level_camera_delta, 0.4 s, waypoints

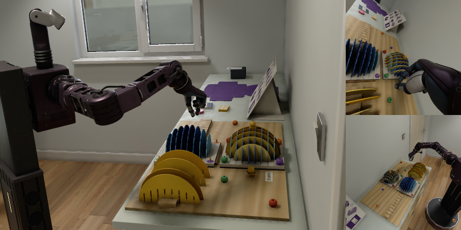R 56 421 1357, 5 100 2, 80 -5 60, 0, tips 17 31 105, 17 49 106, 5 33 54, -8 32 49, -18 32 46. Base. Camera 683, -2 30 95, 100 6 0

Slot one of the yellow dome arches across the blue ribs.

R499499501500500500500t500500500i500500500m500500500r500500500l500500500 B443434477
